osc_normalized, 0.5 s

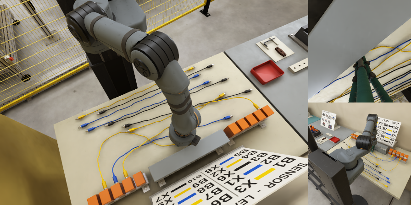R 593 115 875, 0 0 -100, 0 -100 0, 5. Base. Camera 730 -47 1683, -42 17 -89, 44 90 -4

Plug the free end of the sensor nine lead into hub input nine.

[0.003, -0.007, 0.135, 0.001, -0.002, 0.209, 0.88, 0.000, 0.000, 0.000]
